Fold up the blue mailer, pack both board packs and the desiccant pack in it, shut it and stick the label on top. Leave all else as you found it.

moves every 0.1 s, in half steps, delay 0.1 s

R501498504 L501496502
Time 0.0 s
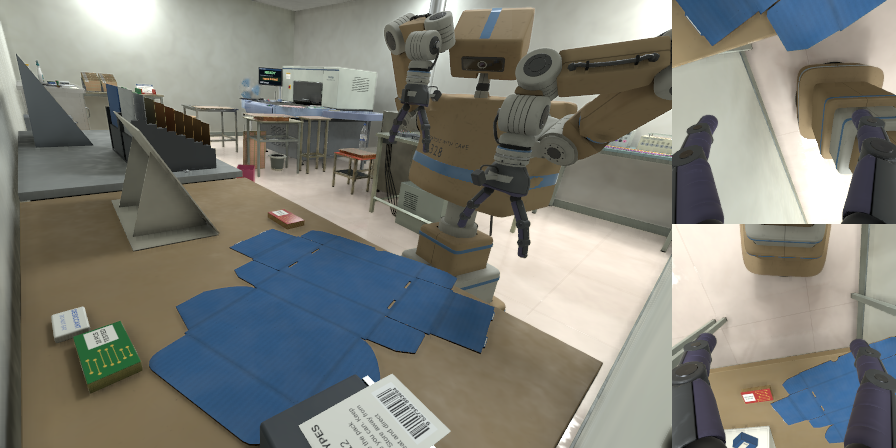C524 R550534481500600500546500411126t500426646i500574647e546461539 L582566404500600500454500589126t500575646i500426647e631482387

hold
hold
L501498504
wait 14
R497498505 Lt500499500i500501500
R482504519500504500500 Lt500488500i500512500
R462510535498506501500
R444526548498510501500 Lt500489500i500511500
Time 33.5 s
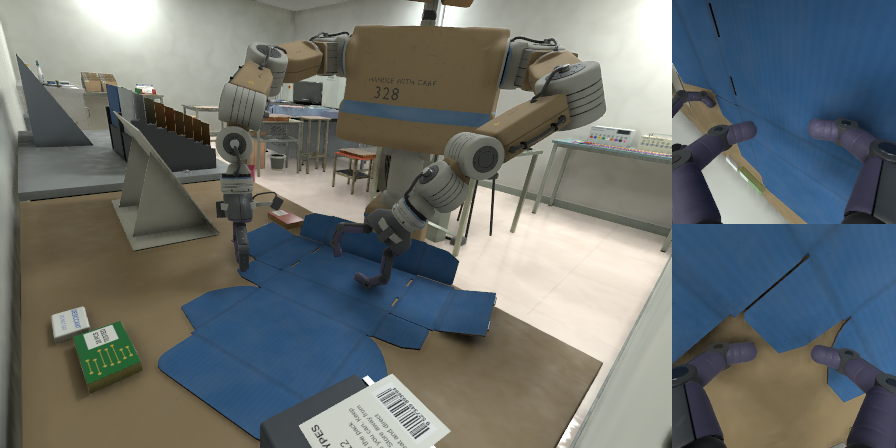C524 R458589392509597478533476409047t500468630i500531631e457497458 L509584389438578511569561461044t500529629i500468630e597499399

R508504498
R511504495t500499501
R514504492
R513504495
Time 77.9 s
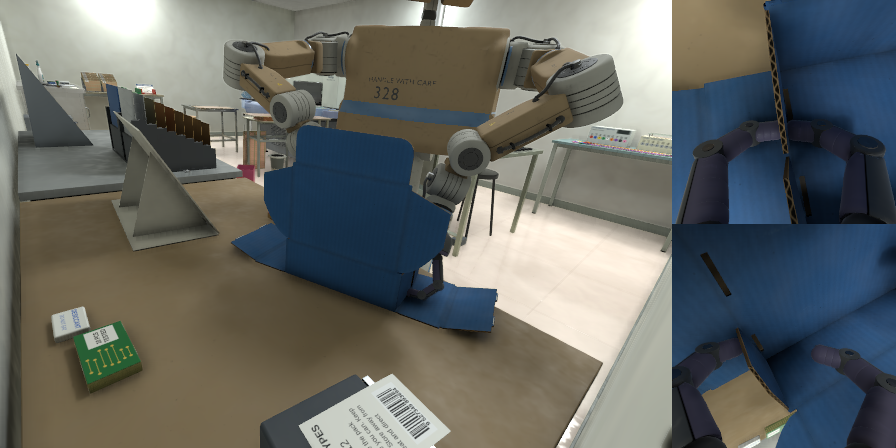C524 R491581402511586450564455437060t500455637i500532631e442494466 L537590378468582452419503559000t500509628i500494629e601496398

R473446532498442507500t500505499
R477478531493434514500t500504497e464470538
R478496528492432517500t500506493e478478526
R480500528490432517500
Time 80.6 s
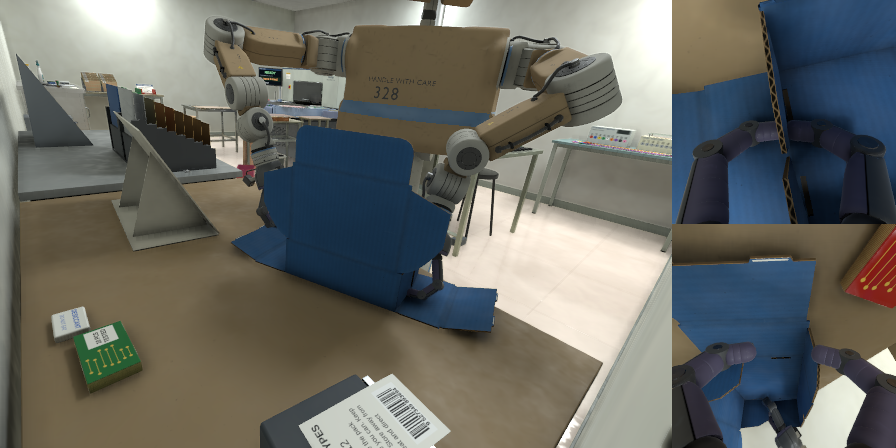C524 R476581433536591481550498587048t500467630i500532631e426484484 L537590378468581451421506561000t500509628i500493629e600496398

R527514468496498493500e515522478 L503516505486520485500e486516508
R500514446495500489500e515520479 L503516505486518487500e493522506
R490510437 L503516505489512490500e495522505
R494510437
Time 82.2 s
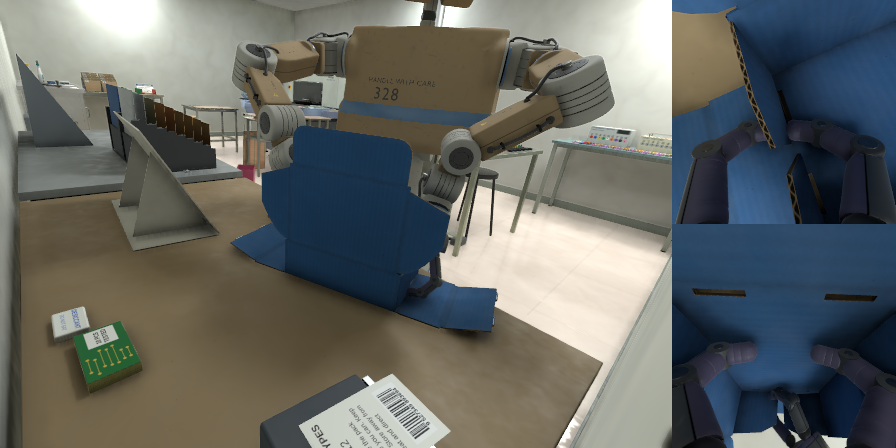C524 R502589404542588478547500588046t500468630i500531630e450496461 L537590378470579447431520569000t500509628i500492630e598497398

R441482534i500501500
R419474546502502499500t500499500i500502500e439468545
R415466547508514500500
R421462545517526502500i500501500
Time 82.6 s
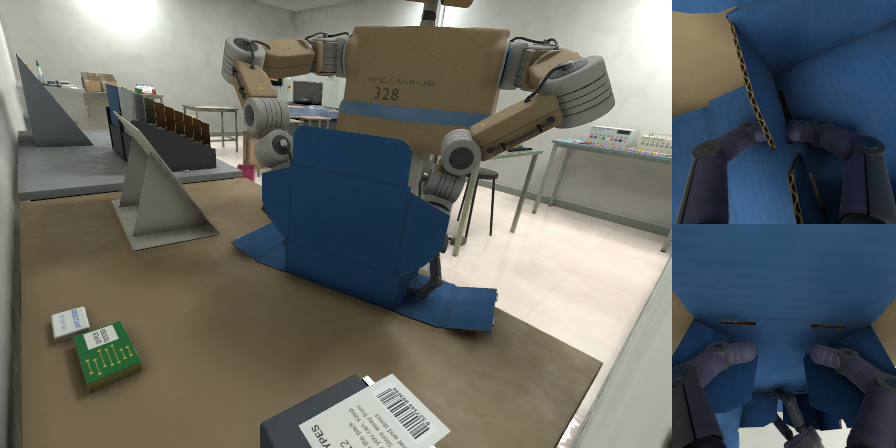C524 R490586410541588478547500588047t500467630i500531630e441492467 L537590378470579447431520569000t500509628i500492630e598497398

R422464551524536504500
R423470555528542505500t500501500
R432482557533544506500
R445494551537544507500
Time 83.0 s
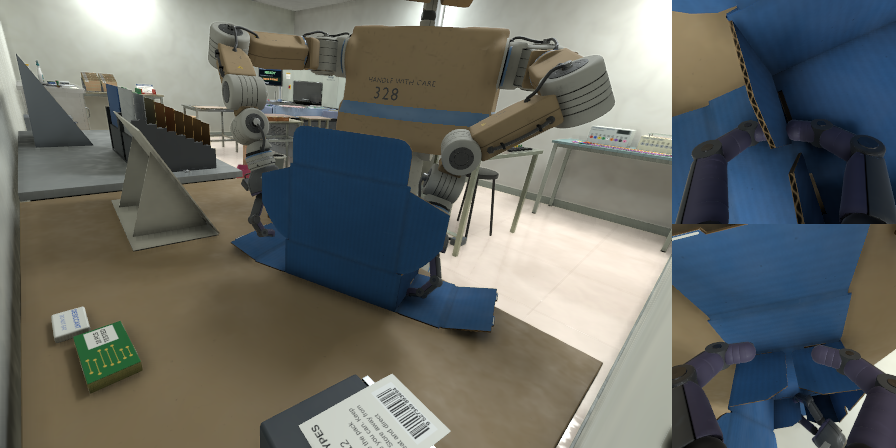C524 R473579420534592482567489573048t500467630i500532630e431485477 L537590378470579447431520569000t500509628i500492630e599497398

R454500547539542508500
R458504544539542508500
R471514530535540507500
R484524517528538505500
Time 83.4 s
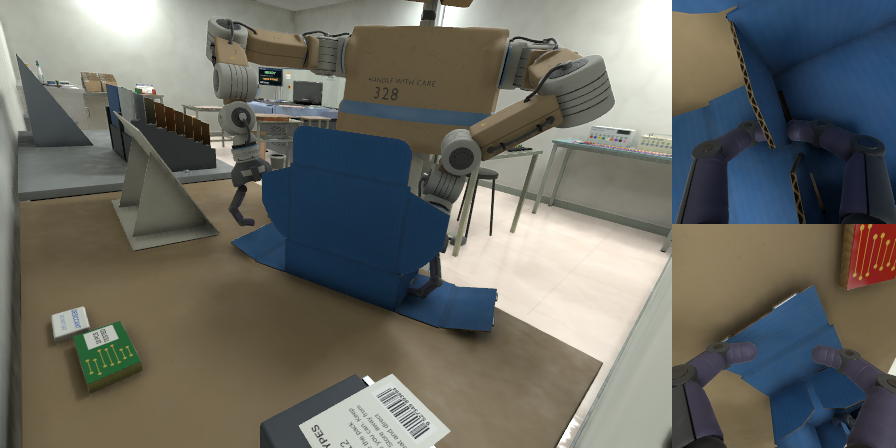C524 R461579431526597498587478544048t500468630i500532630e430483478 L537590378470579447431520569000t500509628i500492630e599497398

R493534506517528502500
R498540501507516502500
R502528499501506502500e510512491
Re505502495
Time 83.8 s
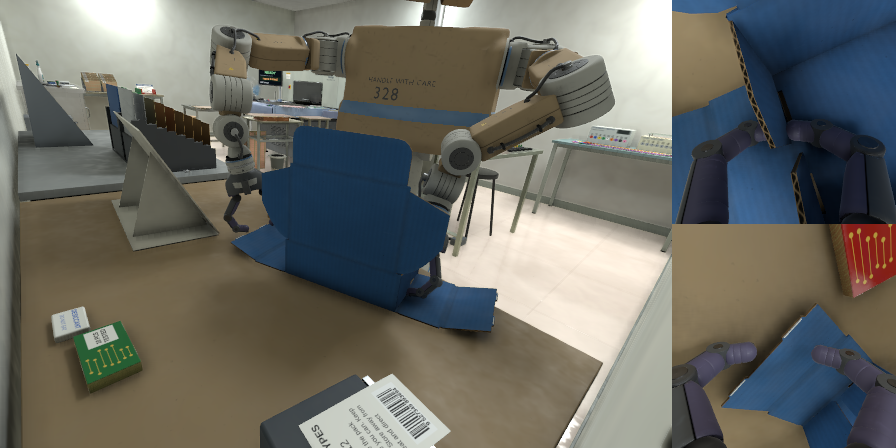C524 R458586433524597506594475522048t500468630i500532630e434488474 L537590378470579447431520569000t500509628i500492630e599497398

hold
hold
L505518503495504497500
L505518505494504500500
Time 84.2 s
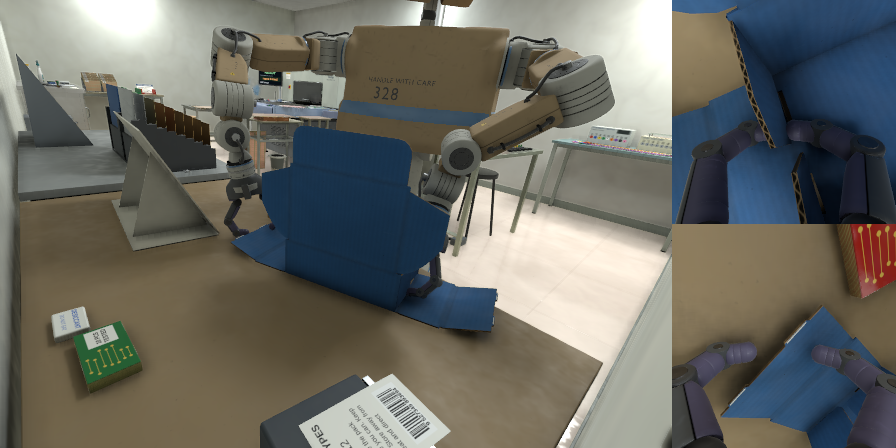C524 R458588433524597505595476521048t500468630i500532630e434488473 L537590378470579447431520569000t500509628i500492630e599497398

L505518505492502500500
L505516503491502498500
hold
hold
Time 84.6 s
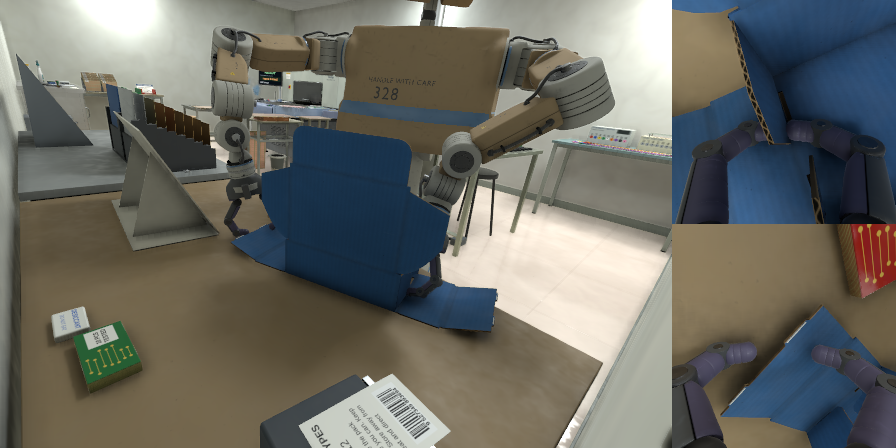C524 R458588433524597505595476521048t500468630i500532630e434488473 L537590378468577444431521569000t500509628i500492630e599498399

R499482502
R499464502500498500500
R511448501500486500500
R525438502498472501500
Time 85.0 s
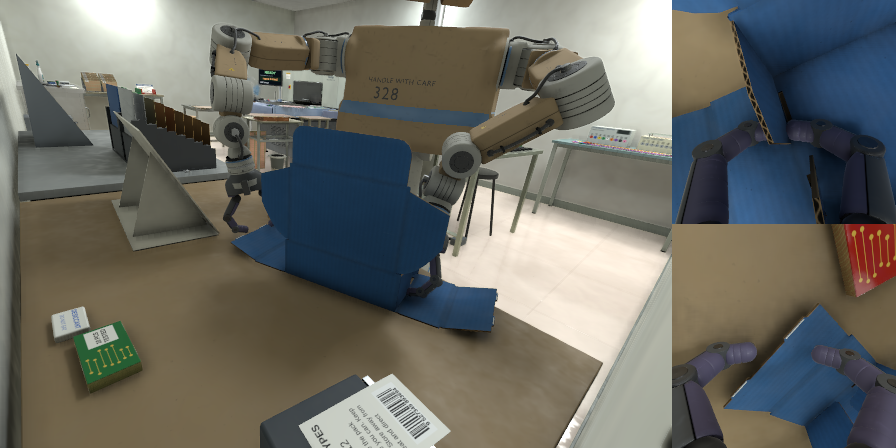C524 R458585433524597505595476522048t500468630i500532630e433486474 L537590378468577444431522569000t500509628i500492630e599498399

R545440497487460499500
R560452491477454498500
R575462485467452498500
R586470480464454497500
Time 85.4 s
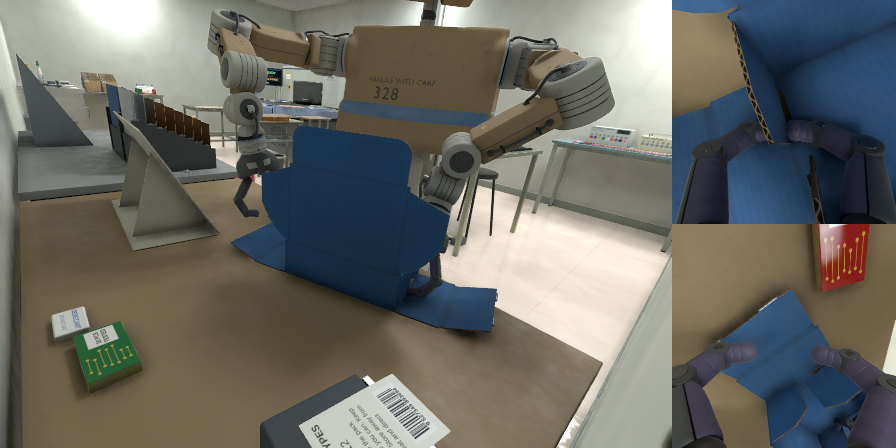C524 R466573432523597503586479547048t500468630i500532630e433479475 L537590378468577444431522569000t500509628i500492630e599498399

R593482478468458498500e511492485
R601490474473462499500
R613496473482468503500
R615500474493474506500 L505518503
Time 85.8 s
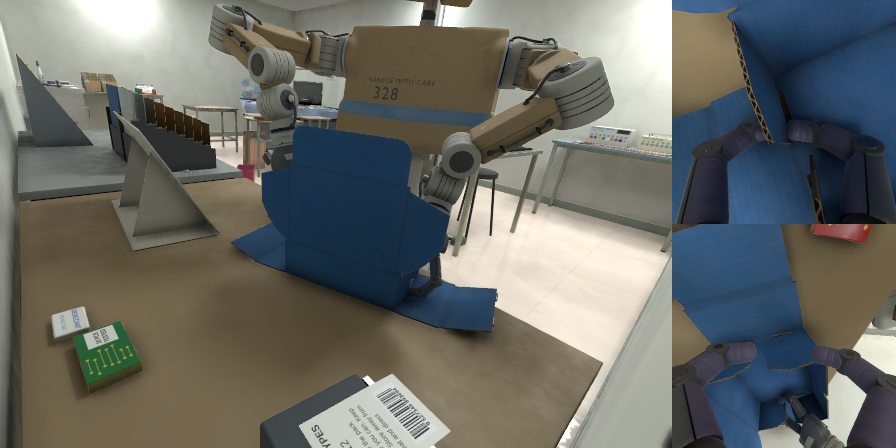C524 R485569427526596487565492575047t500468630i500532630e435477472 L537590378468577444431522569000t500509628i500492630e599498399

R604508479498478507500 L505518503497504497500
R586518488498480507500 L505520503499504496500
R547532498497486505500 L505520503502506493500
R515544502 L503520503504508493500
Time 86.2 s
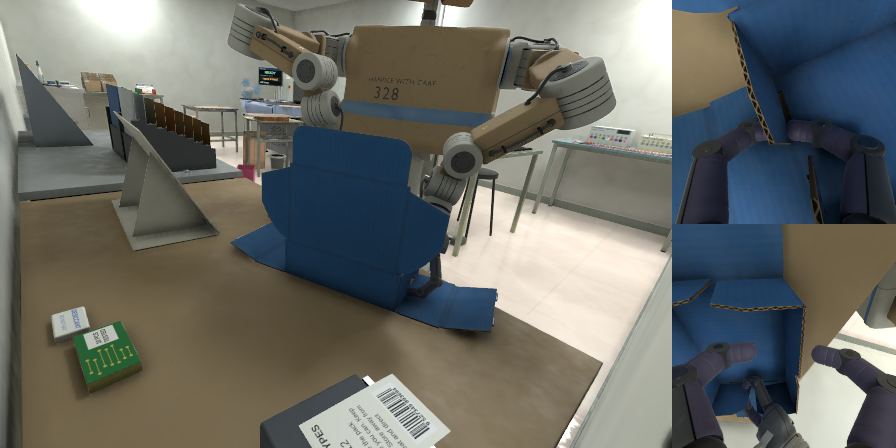C524 R507571423523597488552498586047t500468630i500532630e451479459 L537590378468577445431521569000t500509628i500492630e599497398

R495538497 L503520503506508492500
R491524488 L503520505507506494500
R489510482 L505520505505506495500
R491502482e504496499 L505520505503506495500
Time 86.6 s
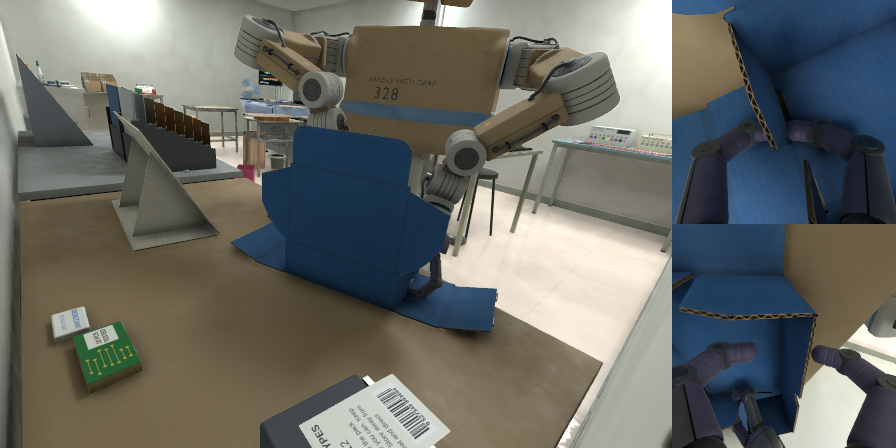C524 R508579422523597488549499587047t500468630i500532630e454484457 L537590378468580450433518572001t500509628i500492630e600496398

R492498484
R492498486i500499500
R493498489
R496498493i500498500
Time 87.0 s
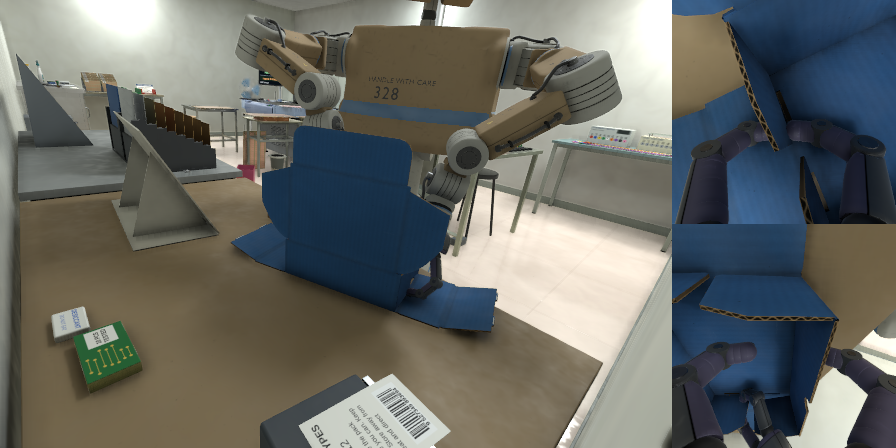C524 R506580418523597488549499587049t500468630i500533631e455484457 L537590378468581451434518573001t500509628i500492630e600495398

R497498497
Ri500497500
hold
hold
